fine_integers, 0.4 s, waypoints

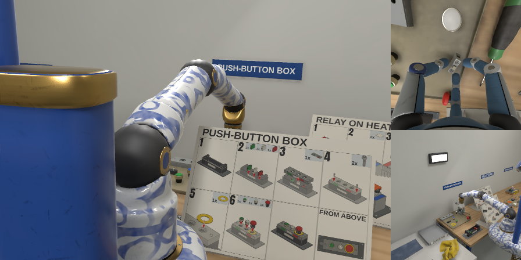R 690 -62 40, 1 0 -100, -50 -87 -1, 32, tips 0 -24 146, 21 12 146, -20 12 146. Base. Camera -471 -244 468, 94 25 -23, 26 -96 3
69020,-6195,3991,-30303,8064,-107,3155,0,-2415,14648,2065,1185,14620,-2030,1158,14645,0,0,0

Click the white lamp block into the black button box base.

69021,-6199,3995,-30308,8132,-196,2153,0,-1788,14649,1665,985,14620,-1630,958,14645,38,-68,8
